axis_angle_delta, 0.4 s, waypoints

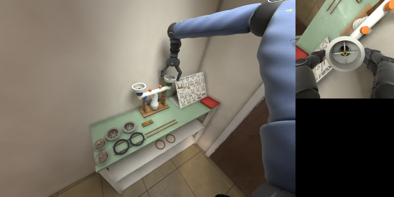R 913 -322 319, 0 1 -100, 46 89 1, 110, tips 0 -67 177, 15 66 178, -15 66 178. Base. Head -8 38. Camera 144 -17 718, 78 -10 -62, -13 -99 0

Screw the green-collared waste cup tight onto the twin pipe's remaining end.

position: 0.1 -0.2 0.1; rotation: 0.00 -0.01 1.00 46.3; gripper: 11.1; thumb: 0.0 0.0 0.0; index: 0.0 0.1 0.0; middle: 0.0 0.1 0.0
head: 0.1 0.0
